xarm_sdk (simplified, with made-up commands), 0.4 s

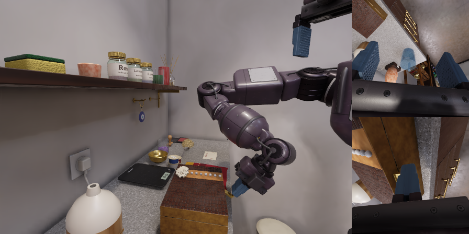R 432 -244 86, 37 -46 -81, -62 52 -58, 0. L 457 -41 470, 0 0 -100, 0 100 0, 94. Camera 829 89 390, -47 -87 -15, -88 47 1
right.set_servo_cartesian([432.3, -243.8, 85.6, -144.3, -5.4, -134.0])
right.set_gripper_position(0)
left.set_servo_cartesian([457.0, -40.9, 469.8, -180.0, 0.0, -180.0])
left.set_gripper_position(850)

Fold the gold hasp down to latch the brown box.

right.set_servo_cartesian([440.2, -251.2, 68.8, -144.5, -6.0, -134.0])
right.set_gripper_position(4)
left.set_servo_cartesian([457.3, -40.9, 469.7, -180.0, 0.0, -180.0])
